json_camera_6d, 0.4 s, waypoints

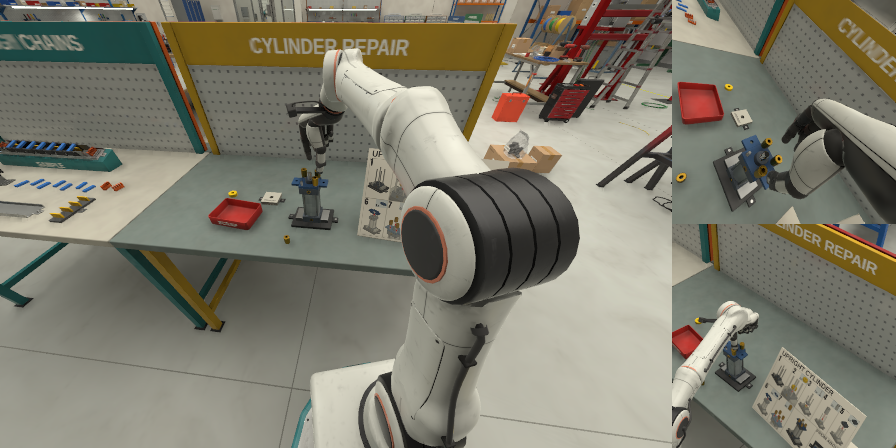R -69 -200 710, -3 69 72, -45 -65 61, 39, tips 22 25 176, 22 108 178, 9 62 105, -14 57 94, -30 55 84. Base. Camera 589, 0 -73 -69
{"arm": {"position": [-0.069, -0.200, 0.710], "rotation": [-0.894, 0.306, -0.327, -0.447, -0.655, 0.610], "gripper": 0.039, "thumb": [0.022, 0.025, 0.176], "index": [0.022, 0.108, 0.178], "middle": [0.009, 0.062, 0.105], "ring": [-0.014, 0.057, 0.094], "little": [-0.030, 0.055, 0.084]}, "base": [0.000, 0.000, 0.000]}

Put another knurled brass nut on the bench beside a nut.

{"arm": {"position": [-0.049, -0.206, 0.741], "rotation": [-0.835, 0.376, -0.403, -0.549, -0.621, 0.559], "gripper": 0.039, "thumb": [0.022, 0.025, 0.176], "index": [0.022, 0.107, 0.178], "middle": [0.009, 0.062, 0.105], "ring": [-0.014, 0.057, 0.094], "little": [-0.030, 0.055, 0.084]}, "base": [0.000, 0.000, -0.001]}
